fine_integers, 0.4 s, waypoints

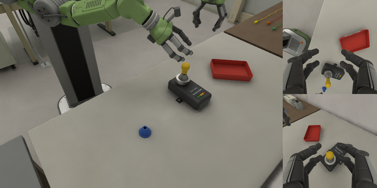R 587 315 982, 45 63 -63, 81 -58 -1, 42, tips 18 -29 147, 18 28 146, -18 28 146, -18 -28 146. L 479 519 986, 3 -2 -100, 85 53 1, 58, tips 18 37 147, 18 -37 147, -18 -37 147, -18 37 147. Base. Camera 1012 -98 1354, -61 33 -72, 49 87 -1
58729,31526,98226,-22506,-11523,-10589,4154,1843,-2913,14672,1842,2841,14614,-1842,2841,14615,-1842,-2838,14615,47923,51898,98570,15014,27200,-102,5803,1843,3708,14661,1842,-3695,14686,-1842,-3695,14686,-1842,3699,14685,0,0,0

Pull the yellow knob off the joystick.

59665,32380,98320,-22516,-11477,-10719,4172,1842,-2939,14678,1842,2916,14573,-1842,2916,14573,-1842,-2912,14574,48561,52063,98702,17003,26450,57,5824,1842,3689,14660,1842,-3732,14689,-1842,-3733,14689,-1842,3736,14689,-1,-10,0
